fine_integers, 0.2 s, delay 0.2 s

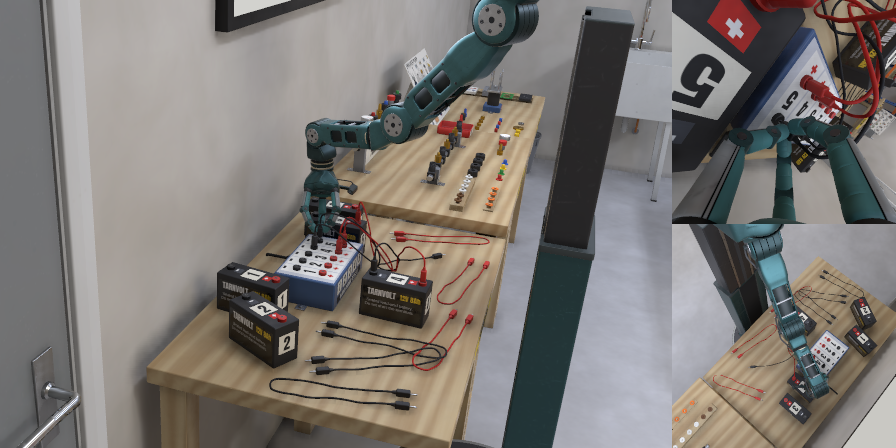R 470 -100 104, -21 60 -77, -14 77 63, 3, tips 0 -2 149, 12 7 151, -12 7 152. Base. Camera -56 1632 888, 25 -89 -39, -95 -30 6
46951,-10008,10366,3022,-28057,-9806,333,0,-199,14926,1203,695,15116,-1214,701,15154,0,0,0

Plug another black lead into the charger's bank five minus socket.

46945,-9907,10346,2999,-28032,-9791,0,0,-100,14828,703,495,14916,-714,501,14954,-3,0,2
